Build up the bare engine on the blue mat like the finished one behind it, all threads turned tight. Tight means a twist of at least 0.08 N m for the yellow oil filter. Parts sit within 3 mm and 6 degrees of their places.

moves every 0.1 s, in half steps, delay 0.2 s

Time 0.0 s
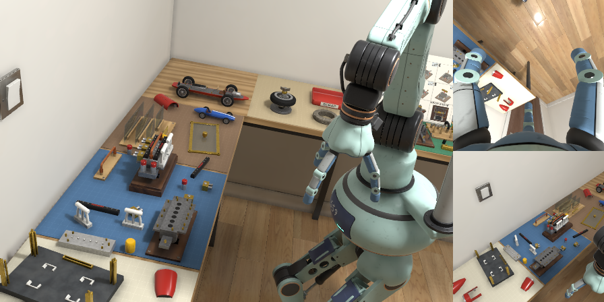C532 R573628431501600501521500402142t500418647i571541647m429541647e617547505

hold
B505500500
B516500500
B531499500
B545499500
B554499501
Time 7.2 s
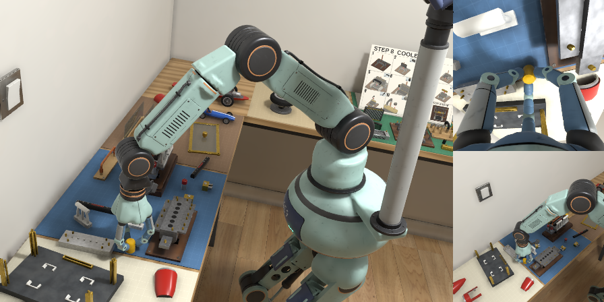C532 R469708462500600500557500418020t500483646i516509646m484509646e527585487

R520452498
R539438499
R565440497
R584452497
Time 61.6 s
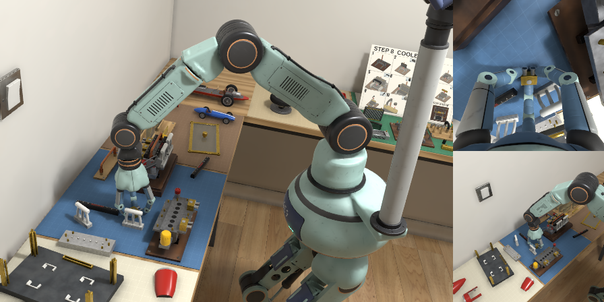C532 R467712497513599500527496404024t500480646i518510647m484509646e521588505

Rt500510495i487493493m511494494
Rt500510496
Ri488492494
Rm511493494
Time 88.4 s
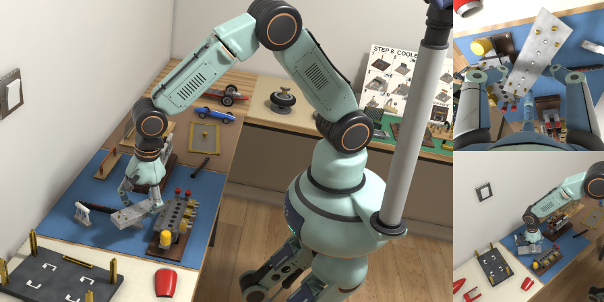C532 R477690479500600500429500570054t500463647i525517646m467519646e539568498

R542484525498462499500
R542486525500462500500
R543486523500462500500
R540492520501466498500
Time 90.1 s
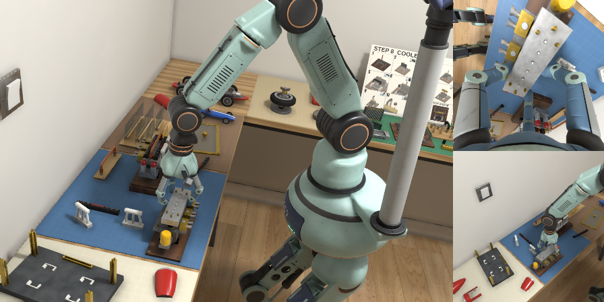C532 R494692489500600499402500520054t500463647i525517646m467519646e547561503

R500512500
R502512501498500499500
R500508500
R500506500
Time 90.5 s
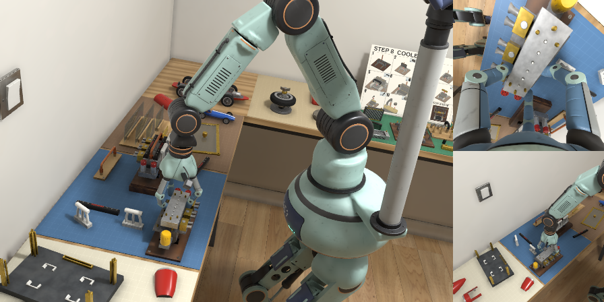C532 R494695488500600497402500520054t500464647i525517646m467519646e545562503

R502508501
R502506501
R502506501
hold
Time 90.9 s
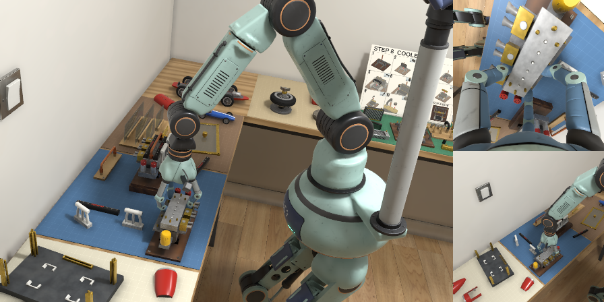C532 R494696488500600497402500520054t500464647i525517646m467519646e544563503

hold
R502504501t500514496i495494497m498494499
Rt500505499i499496499m499498500
Rt500499500i501500500m499500500
Rt500496500i504500500m497501500
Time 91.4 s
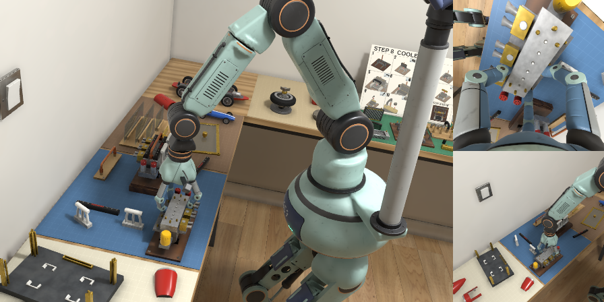C532 R494697488500600497402500520054t500464647i524519646m467520646e544563503

Rt500494500i505501500m495502500
Rt500483499i521509500m484508500
Rt500477499i528512500m480510500
Rt500478498i521509500m487507500
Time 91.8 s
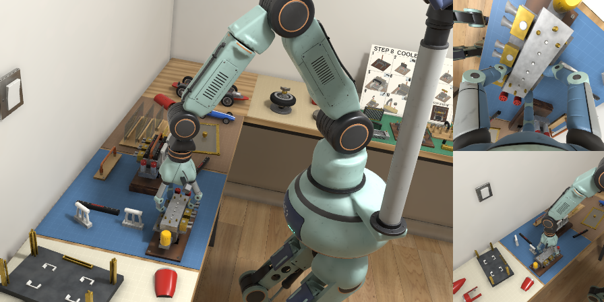C532 R494697488500600497402501520068t500457647i531521646m461523646e544563503

R498500499t500486498i518507500m498501500
Rt500499500i503501500
Rt500507501i498499500
R502498501
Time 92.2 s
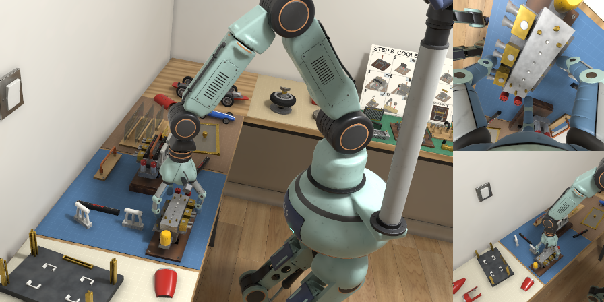C532 R494697489500600497402501520105t500436645i552530646m450528646e544563503

hold
R503498499t500502500
hold
hold
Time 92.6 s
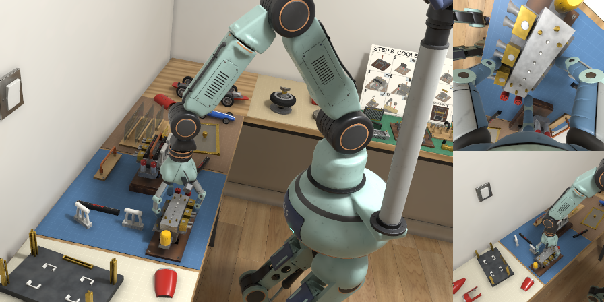C532 R494697489500600497402501520097t500443646i549528646m451528646e544563503

hold
R499486502
R501470504t500505500i494497500m506497500
R505454523502502501500t500511500i489494500m511494500
R509450546502504501500i489493500m511494500
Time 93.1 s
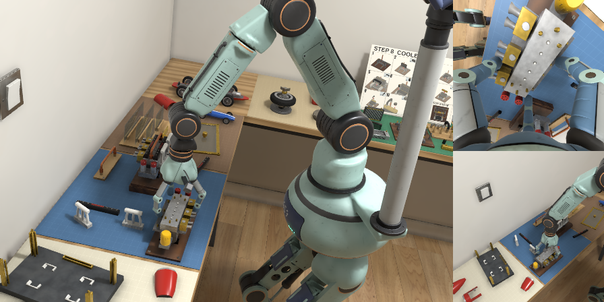C532 R494695489500600497402500520097t500444646i549528646m451528646e546561503

R515470573500506500500t500511500i489494500m511494500
R518498593501506498500t500511500i490494500m510494500
R518512601503508499500t500511500i490494500m510494500
R519516602503508499500t500511500i490494500m510494500
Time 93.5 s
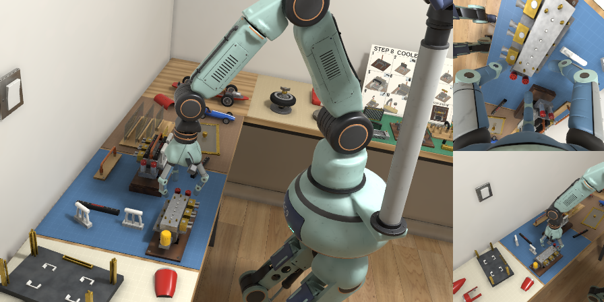C532 R496687498499600497402500522072t500455646i538522646m462522646e552557508

R519518602503506499500t500508500i494496500m506497500
R519518602502506501500t500504499i496497499m505497499
R521518603502506501500t500503500i497498500m503498500
R521516605503508499500t500503500i496498499m504497499
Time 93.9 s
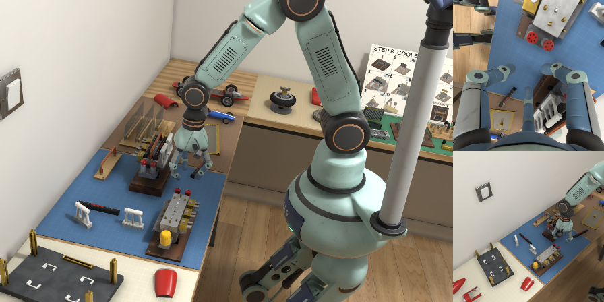C532 R501691523500600498404501528045t500469646i526515646m474515647e551557518

R521516605503508499500t500507498i491495497m509495497
R519518602504506499500t500501500i499500500m502499500
R518524600504506499500t500504499i494497499m506497498
R516532593503508499500t500499501i501501501m499501501
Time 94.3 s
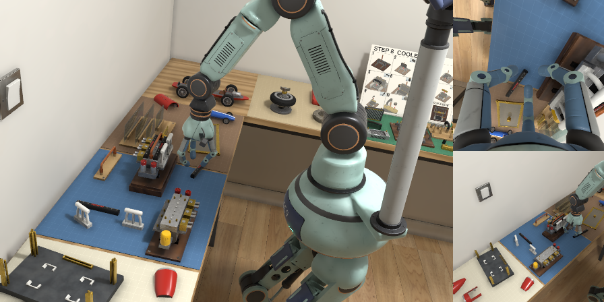C532 R505694545500600498406501533032t500474645i521512645m480511645e550559528

R512544568t500504499i495497498m505497498
R506552538502504501500t500498501i504502502m495503502
R501540515t500498501
R501524504
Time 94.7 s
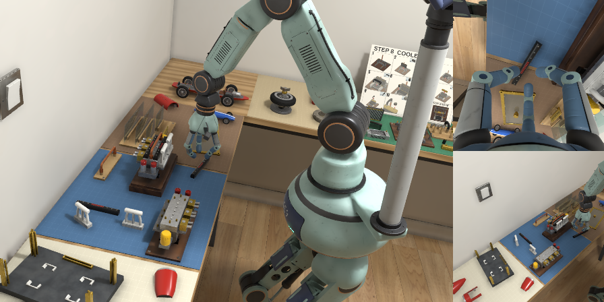C532 R509702562500600499407501537028t500476645i518511644m482510644e544565537

R501512498
R501506498
hold
hold
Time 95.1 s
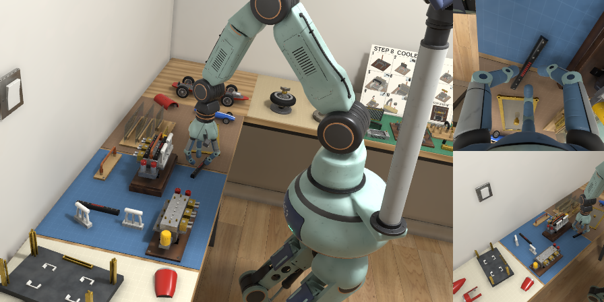C532 R509707563500600500407500538037t500473646i523513647m477513646e542567539

hold
R501512498
R503524499
R503526499
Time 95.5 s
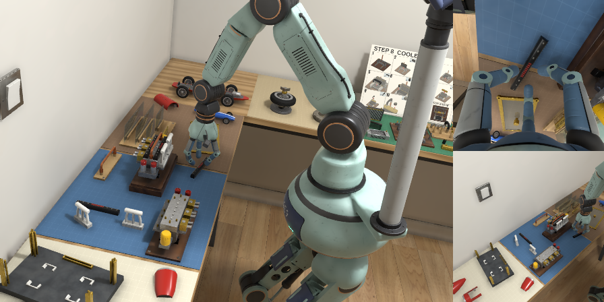C532 R509708563500600500407500538037t500473646i523513647m477513646e541568539

R500520500500502500500
hold
R500502500
Rt500504500i496498500m504498500
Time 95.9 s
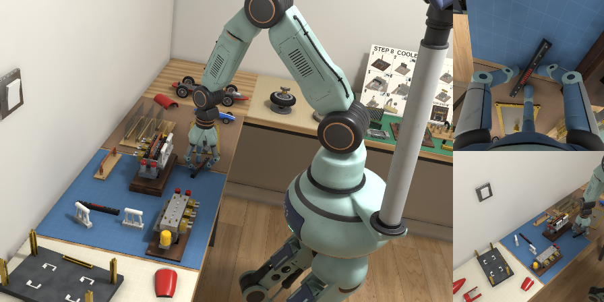C532 R509712563500600500408500539037t500473646i523513647m477513646e539570540

hold
Rt500504500i495497500m504498500
Rt500504500i495497500m504497500
Rt500504500i496497500m504497500
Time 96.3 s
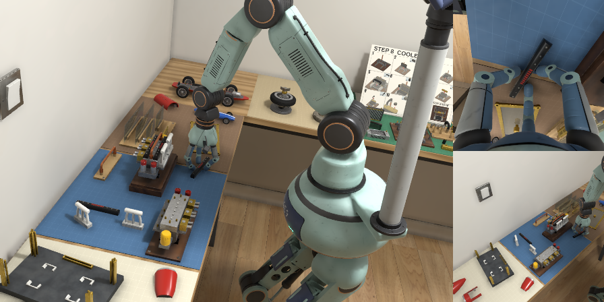C532 R509712563500600500408500539030t500477646i519511647m480512647e539570540

Rt500504500i495497500m504497500
Rt500504500i495497500m504498500
Rt500502500i495497500m505498500
Rt500499500i500500499m505497500
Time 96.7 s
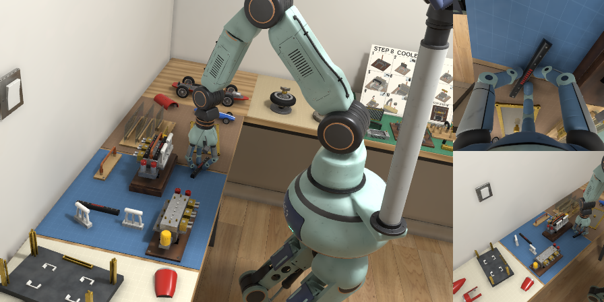C532 R509712563500600500408500539020t500481647i515508647m484509647e539570540

R500502500m505497500
Rm505496500
Ri501500500m505496499
Rm505496500
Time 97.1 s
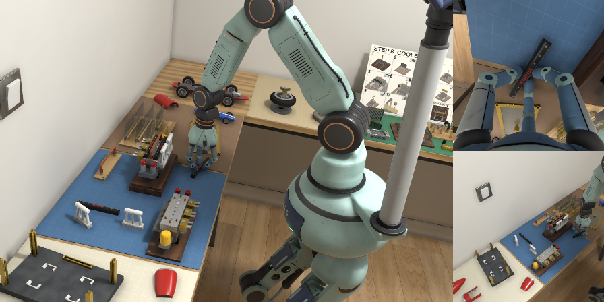C532 R509712563500600500408500539018t500479647i514508646m489507647e539570540

Rt500504499i498499499m503497498
Rt500508497i493496497m507495496
Rt500512495i489494494m511493492
Ri490494495m510492493
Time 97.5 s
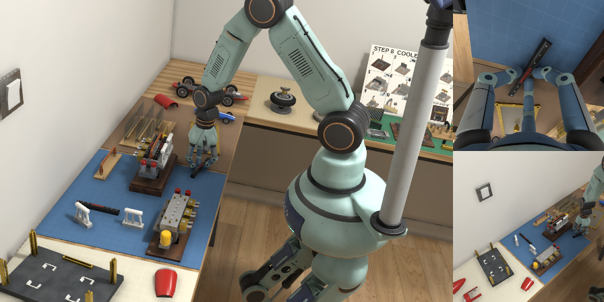C532 R509712563500600500408500539014t500480647i513507645m492506647e539570540

Rt500511495i494495496m507491494
Rt500510496i494495497m508492494
hold
hold
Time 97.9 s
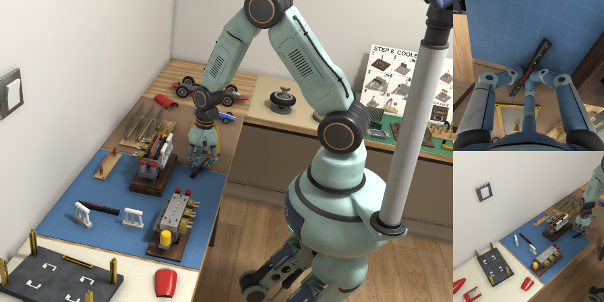C532 R509712563500600500408500539008t500481646i508506643m495506645e539570540

R500488500
R500470500
R501442498
R500422494
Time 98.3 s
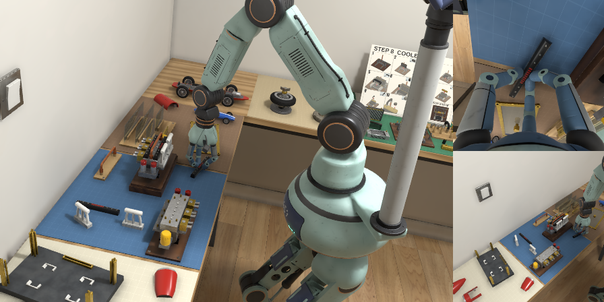C532 R509709563500600500408500539008t500481646i508506644m496506645e541568539

R497414471500496500500
R494420445500492500500
R488444419500492500500
R486466402500492500500
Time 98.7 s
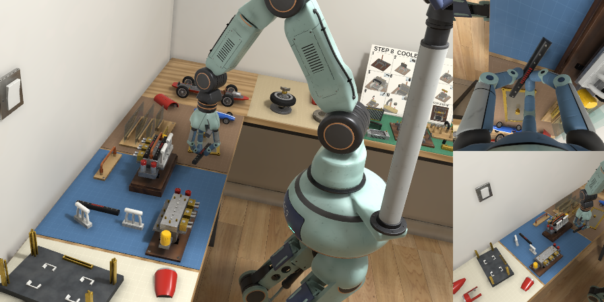C532 R508693557500600500407500536008t500481646i508506644m496506645e552558531

R484480395498492499500
R486484395498492499500
R484484393498492499500
R484484395498492499500
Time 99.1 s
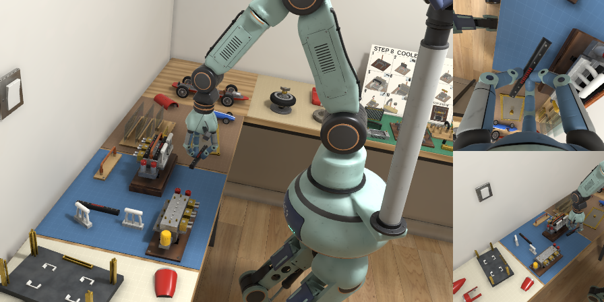C532 R505687535500600500405500530008t500481646i508506644m496506645e556554520

R484484395498492499500
R484484393498492499500
R484484393498492499500
R484486395497492501500
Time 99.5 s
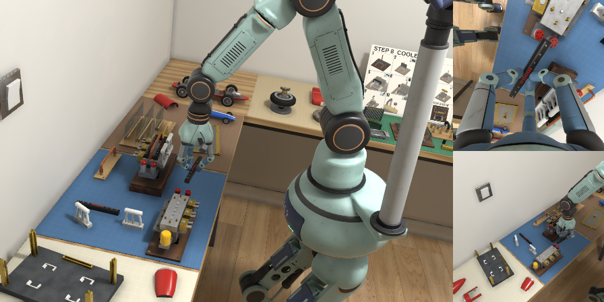C532 R502683512500600501403500525008t500481646i508506644m496506645e558553512

R484490395497492501500
R485496397498492499500
R488518419498492499500
R491538448
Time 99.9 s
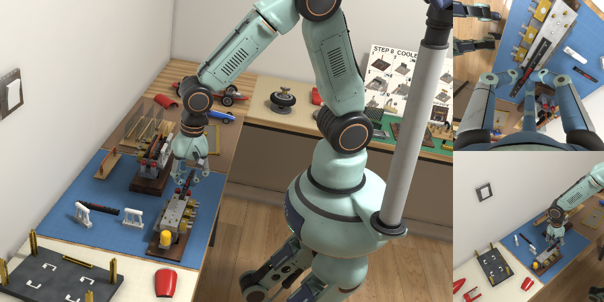C532 R499681490500600501402500519008t500481646i508506644m496506645e557554505

R496538475
R498526493499498502500
R500514500
R500506500
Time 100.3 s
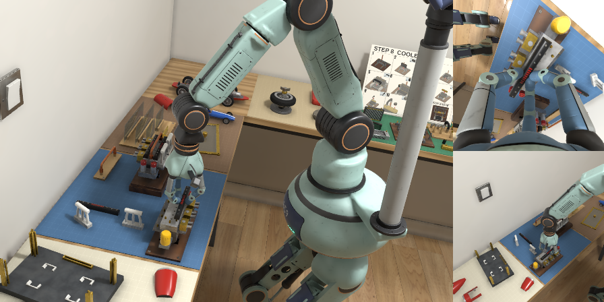C532 R497688483500600500401500516008t500481646i508506644m496506645e551558501

hold
hold
hold
R497504501500502500500
R497508501500504500500
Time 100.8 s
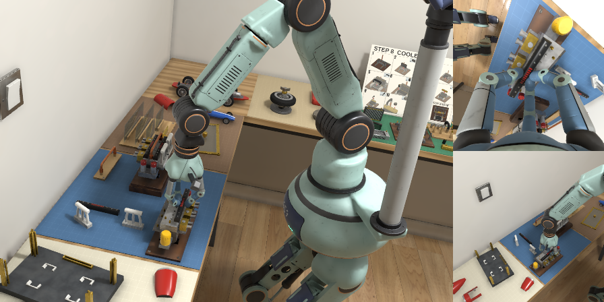C532 R497689483500600500401500516008t500481646i508506644m496506645e551559501

R498510499
R498508499
R500508500
R500508500
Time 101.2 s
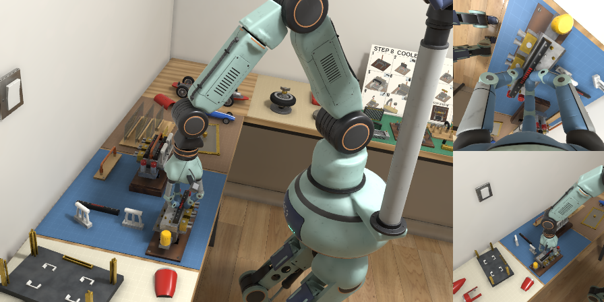C532 R497691483500600500402500518008t500481646i508506644m496506645e550559501

R500508500
R500506500
hold
hold
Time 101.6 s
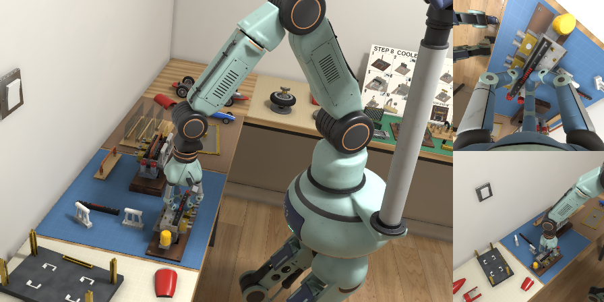C532 R497692483500600500402500518008t500482646i508506644m496506645e548560500

Rt500505498i497498498m504496497
Rt500499500i499500500m500499500
R500500500t500498500i502501500m498501500
Rt500496500i504502500m496502500
Rt500497500
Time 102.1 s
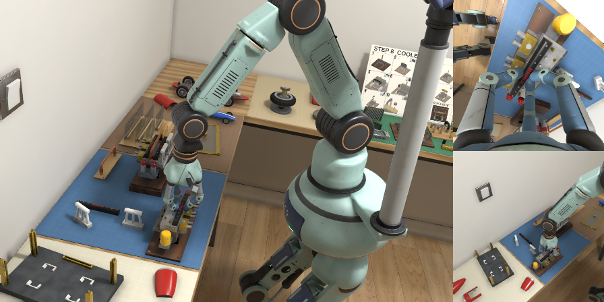C532 R497692483500600500402500518010t500481646i508507644m495507645e548560500

Rm498501500
R500498500
R500486500t500499500
R495472502500498500500t500494500i507503501m489505501
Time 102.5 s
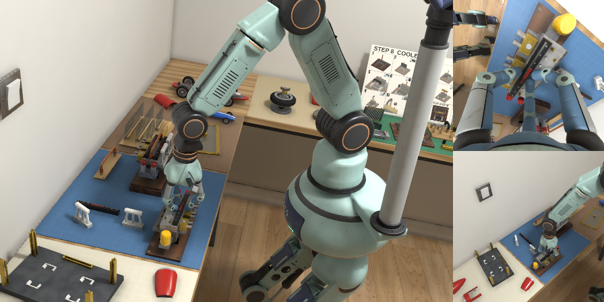C532 R497692483500600500402500518016t500478646i512508644m492508645e548560500

R469470510500492500500t500496500i509504502m486506501
R436478518500484500500i509504502m487505501
R413498525501478498500i506503502
R401516529501476498500
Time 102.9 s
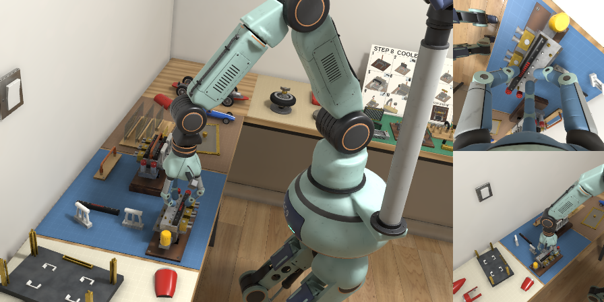C532 R492687484499600500401499514030t500473646i518511645m482512646e548560502

R396524531500476500500m498500500
R396522531499476502500i501500500
R396522531501476503500i501500500
R396524531501476503500
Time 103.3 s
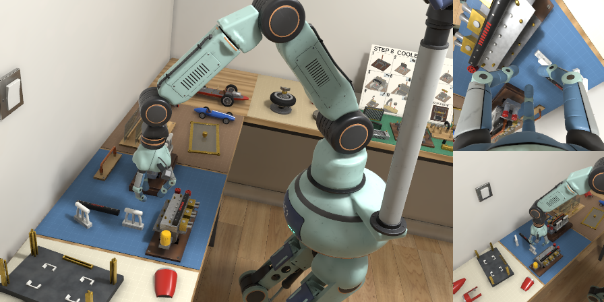C532 R471690490501600500400501496037t500473646i522513647m477514646e534571503

R398530530499474502500
R405536528499476502500
R427548521501480503500
R453556513501484503500
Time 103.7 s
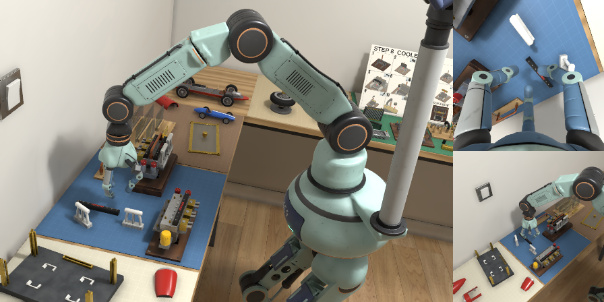C532 R449696497501600499403501478038t500473646i523513647m477514646e521588506

R479546505501490503500
R496528501
R501514498
R500508500500500500500
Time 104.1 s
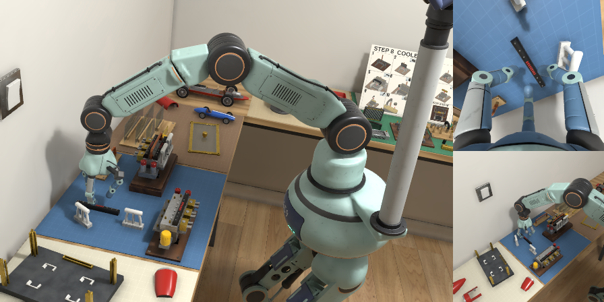C532 R441706500500600500405500468038t500473646i523513647m477514646e515598507

hold
hold
hold
R500512500
